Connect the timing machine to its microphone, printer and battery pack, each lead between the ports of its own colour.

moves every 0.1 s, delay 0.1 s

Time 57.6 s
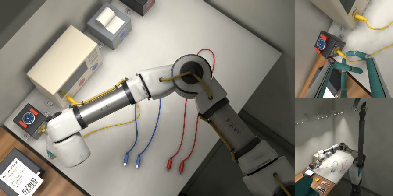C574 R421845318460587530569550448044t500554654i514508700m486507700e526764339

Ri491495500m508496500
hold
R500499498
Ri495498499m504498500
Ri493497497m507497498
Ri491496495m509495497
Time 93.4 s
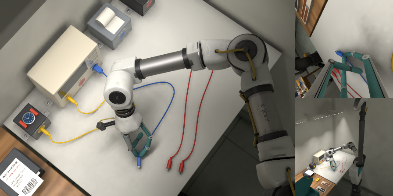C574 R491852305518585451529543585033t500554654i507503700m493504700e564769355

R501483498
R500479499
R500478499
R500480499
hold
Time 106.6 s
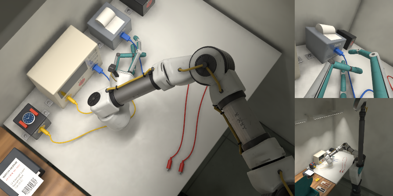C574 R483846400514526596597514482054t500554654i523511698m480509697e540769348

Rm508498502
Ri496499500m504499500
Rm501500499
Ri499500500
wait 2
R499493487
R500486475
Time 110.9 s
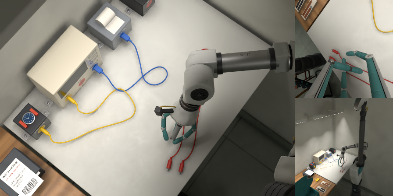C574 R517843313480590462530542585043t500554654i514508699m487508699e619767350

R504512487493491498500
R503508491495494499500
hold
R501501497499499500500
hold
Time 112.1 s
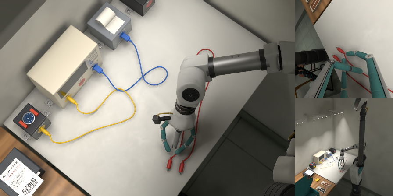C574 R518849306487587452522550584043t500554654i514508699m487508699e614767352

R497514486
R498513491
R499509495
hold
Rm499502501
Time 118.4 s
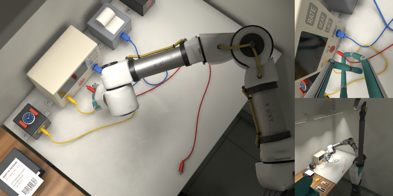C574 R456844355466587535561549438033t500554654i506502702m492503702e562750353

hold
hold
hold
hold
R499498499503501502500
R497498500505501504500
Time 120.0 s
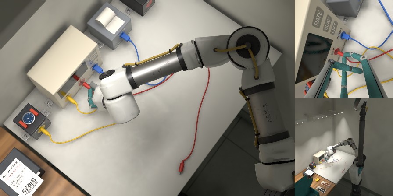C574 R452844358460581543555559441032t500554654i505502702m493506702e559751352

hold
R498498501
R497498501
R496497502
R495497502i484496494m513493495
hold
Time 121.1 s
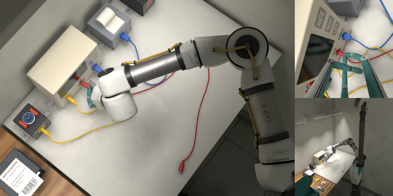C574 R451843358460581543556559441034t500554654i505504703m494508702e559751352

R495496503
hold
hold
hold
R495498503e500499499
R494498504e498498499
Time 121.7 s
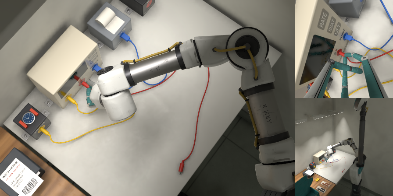C574 R451842359460581543556558441036t500554654i506506703m494509702e558750352

R492497505
R492497505
R492498505
hold
hold
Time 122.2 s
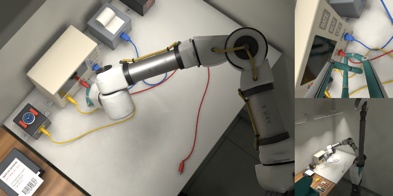C574 R450842359461582543556558441039t500554654i506509703m494512703e557749352

hold
hold
R493497505
R492497506
R491496507i482488493
R492497506
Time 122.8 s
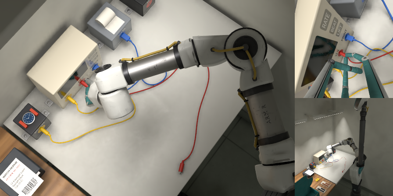C574 R449842360461581543556558441039t500554654i506509703m494512703e557750352

hold
hold
hold
R496500502
R500502500
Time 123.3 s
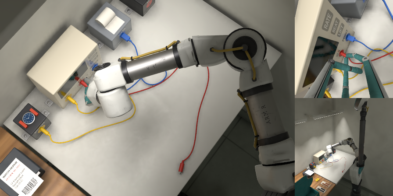C574 R449841360461582542556558441042t500554654i506511703m494514703e557750352

R503504497
R506505496
R507504495
R507504494
R506502495i484496494m515494495
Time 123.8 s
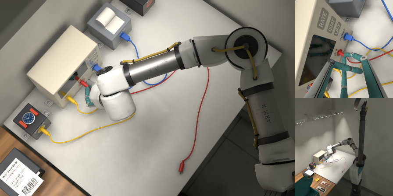C574 R450843359460581543555559441032t500554654i505502702m492505702e558750352

R504501496i485499495m514497495
Ri488503497m513498496
Ri490505498
Ri489500496m512495496
hold
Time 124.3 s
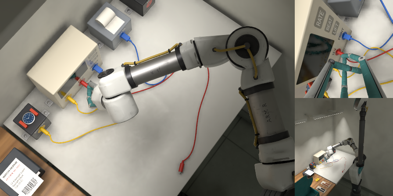C574 R451843358460581543555559441030t500554654i497497700m496506702e559750352

hold
hold
Rm510495496
Ri517511503m490503498
Ri517511503
Ri518512504
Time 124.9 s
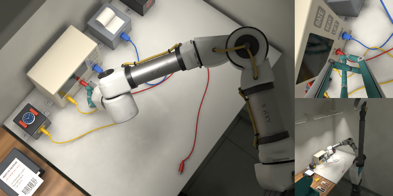C574 R451843358460581543555559441033t500554654i493494696m496505701e559750352

R499498498i510507502
hold
Ri503502500
hold
hold
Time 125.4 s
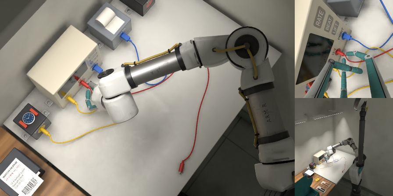C574 R451843358460581543555559441043t500554654i513508700m487507700e559750352

hold
hold
R499502501
R498505502
R498506502
R499503501
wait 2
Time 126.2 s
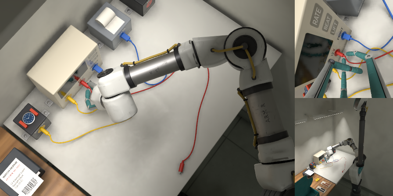C574 R451845359460581543555559441043t500554654i513508700m487507700e558751352

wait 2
Ri493496500m508496500
hold
Ri494496500
R500499499i496498500m506497499
Ri494497499m508495498
Ri492496497m511494496
Ri490495496m513493495
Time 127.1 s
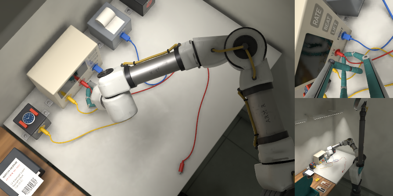C574 R451845359460581543555559441035t500554654i508504701m492504701e558751352

Ri488495495m515493493
Ri486496494m517493492
Ri484497493m518494492
hold
hold
R498497501500495500500
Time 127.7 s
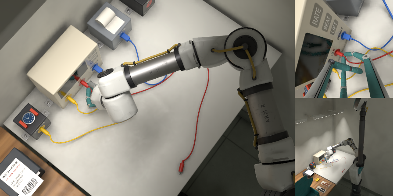C574 R451845359460581543555559441033t500554654i508502699m493503699e558752352

R497496502500491500500
R495495504500487501500
R495495504501486501500
R495496504501489501500i496500500m500499501
Ri493497500m500497501
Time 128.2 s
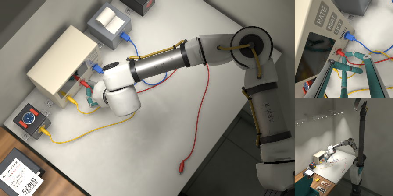C574 R450845359455581538562559449035t500554654i509506700m494505699e562752353

Ri490494499m501495500
R497498501i487490497m504490498
Ri486487495m507487496
Ri485484492m510485494
hold
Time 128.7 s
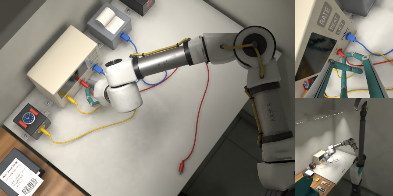C574 R450844359454581536564559451035t500554654i506505701m491505701e564753354

R494497502
R492495504
R490494505
R489494506
Ri499498498m506499498
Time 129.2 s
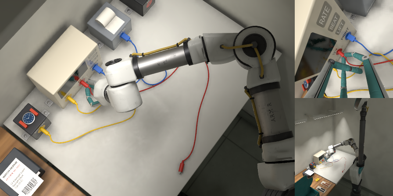C574 R450844359454581536565558451035t500554654i506505701m491505700e563753354

Ri498496497m509496498
Ri496491495m512491496
Ri492482494m513482495
Ri488475492m513475492
Ri486471492m513470490
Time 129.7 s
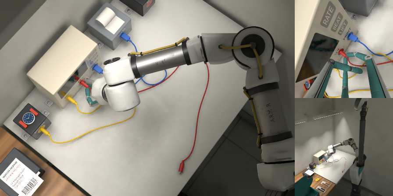C574 R448844359454581535565558451039t500554654i510509700m494510700e562753354

R495497505
R496496504
R498497502i495500500m502499500
R500497500i492501500m503500499
R503499497i490501499m505500498e506499502
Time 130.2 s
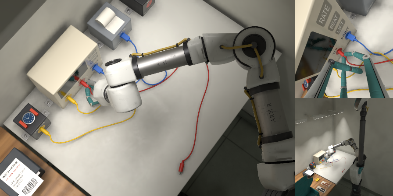C574 R450844359454581536565558451036t500554654i509505701m492506701e563753354

R507502494i487496496m508495496e506499502
R508502493i486493494m511492495
R506500493i485492493m514492494
hold
R503498495
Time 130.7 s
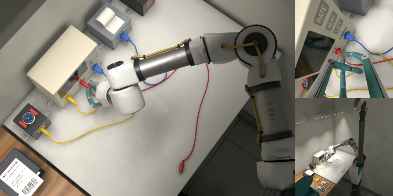C574 R451845358453580536564560451033t500554654i506499700m491499699e565752354

hold
hold
Ri509505500m490506500
Ri516510500m484509500
Ri515509499m485509499
Ri507506500m495505500
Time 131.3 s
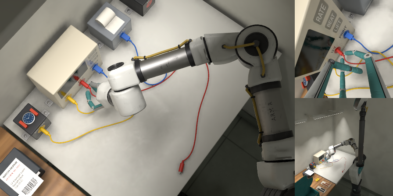C574 R452845358453580536564560451048t500554654i517505699m481504699e565752354

Ri496501501m505501501
Ri493500501m508500501
Rm507500501
Ri497500500
hold
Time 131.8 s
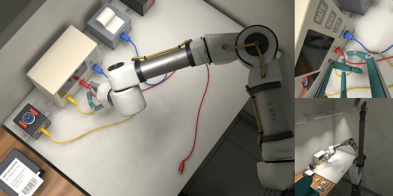C574 R452845358453580536564559451045t500554654i514507699m485507700e565752354

hold
R507488494
R514478489500499500500
R525471481500496500500
R533472476500493499500e538491502
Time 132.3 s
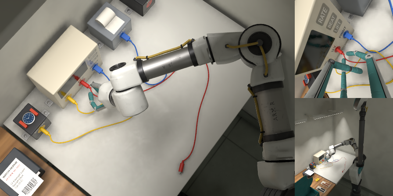C574 R454842356453580536564559452044t500554654i514508700m486507700e567751354

R536481475500487499500e546498503
R534489477500481498500e548503502
R533495479500477498500e553511502
R533498480500475498500e552515500
R531499480501475499500e551515498
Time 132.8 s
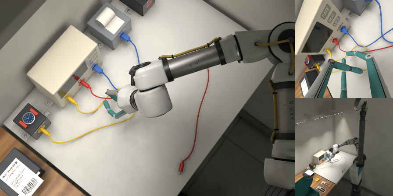C574 R467836347448581526574558466044t500554654i514508700m486507700e583750355

R531499480501474499500
R531499480501474499500
R530499481500474498500
R531499480500474498500
R530499481500475498500
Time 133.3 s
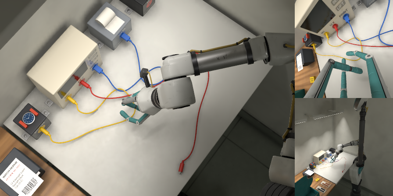C574 R479836339444582507582557494044t500554654i514508700m486507700e602756354

R530499481500475499500
R530499480500474499500
R530499480501474499500
R530499480501474499500
R529499480501474499500
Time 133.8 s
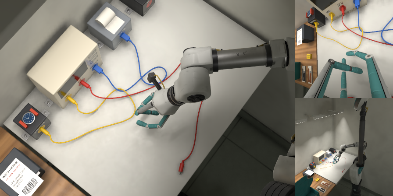C574 R491836331446583489580555522044t500554654i514508700m486507700e616764351

R529499481500474498500
R529499480500474498500
R529499481500474498500
R529499480501474498500
R529499480501474499500
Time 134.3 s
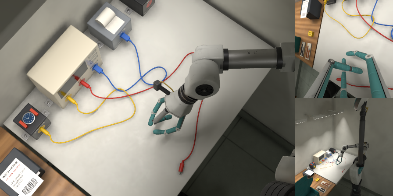C574 R503836323455585472569553549044t500554654i514508700m486507700e624768348

R528500480501474498500
R528501480500475498500
R528504480500475498500
R528508479500475498500
R528514480501475498500
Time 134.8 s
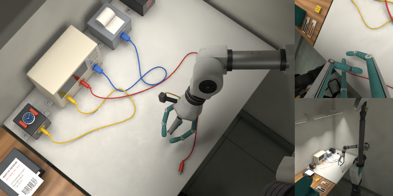C574 R515837314468586459550552570044t500554654i514508700m486507700e626770346

R526518481501477498500
R523520483501479499500
R520520484500482499500
R517518487500485499500
R514514489500488499500
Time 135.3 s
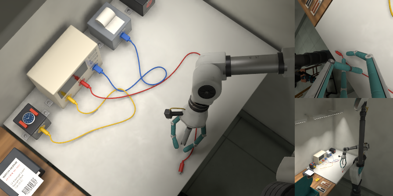C574 R525845308483586453528550582044t500554654i514508700m486507700e626770347

R509509493
hold
hold
hold
hold
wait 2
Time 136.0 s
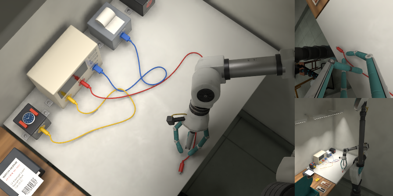C574 R528848306487586451522550584044t500554654i514508700m486507700e625771347

R499503493
R498506487
R497511482
R496513482
R497514485
R498513490500501500500
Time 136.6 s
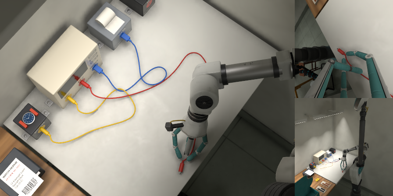C574 R527852301487587452522550584044t500554654i514508700m486507700e623770348

R499509494
hold
R500502498m500502500
Ri501502501m500504500
Ri501503502m500506501
Ri502505502m501508501
Ri502506503m501509502
R501502499i503507503m501510502
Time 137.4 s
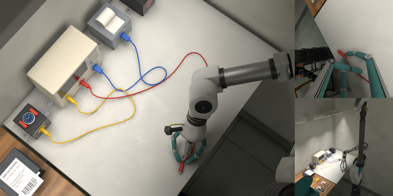C574 R527854299487586452522550584042t500554654i513507699m487507699e621771349

R501503499
hold
hold
Ri488493499m511492500
Ri482490498m515489500
R500504499i482490498m514489500
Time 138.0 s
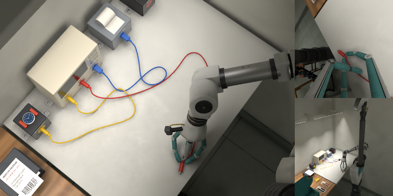C574 R527854299487586452522550584040t500554654i511506700m489507700e622771349

Ri480493495m517492497
Ri479499493m518499495
Ri480507492m518506492
Ri484516493m514516494
Ri488520494m511521494
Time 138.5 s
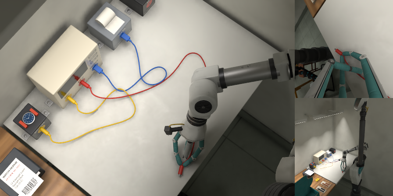C574 R527855300487586451522550583033t500554654i507497701m493497702e621771349

Ri488520493m513519493
Ri486515494m516515494
hold
hold
R501502501
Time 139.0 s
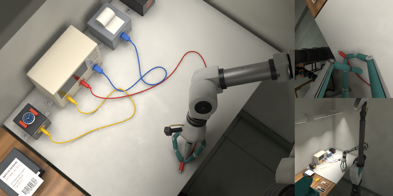C574 R527854299487586451522550583041t500554654i507512697m493512697e621771349

hold
R501500501
R501498501
R501495501
R501491501
R501482506500502500500
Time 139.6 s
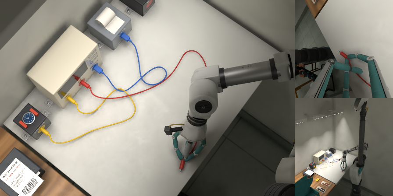C574 R527853299487586451522550583048t500554654i507518698m493518698e622771349

R500473512500504500500
R499465524500509500500i497474501m503471501
R498463535500514500500m503470501
R497470546501519499500i497483501m503480501
R497480553500523499500i496496500m504495500
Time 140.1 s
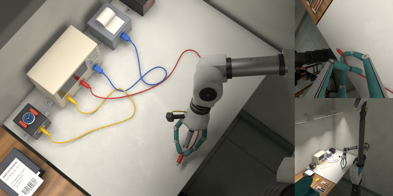C574 R526842308482586453531550581035t500554654i508498700m492495701e627771346

R498490556500525499500i496495500
R497496557500526500500i496490499
R498499557501527500500
R497500557501527500500
R497500557501527500500
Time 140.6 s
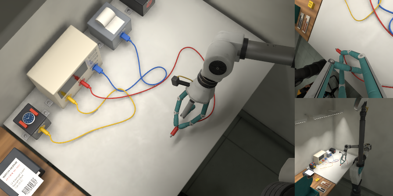C574 R524839328470586460554550568037t500554654i507489701m494493701e634772342

R497499557501527500500
R497499555501527500500
R498499540500520500500
hold
hold
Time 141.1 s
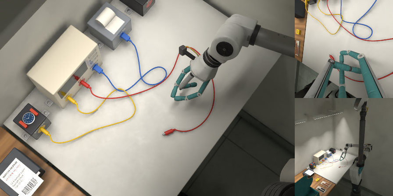C574 R522839352457587474575550544037t500554654i505488700m495493701e637773340

hold
hold
Ri507519499m492514499
hold
Ri507516500
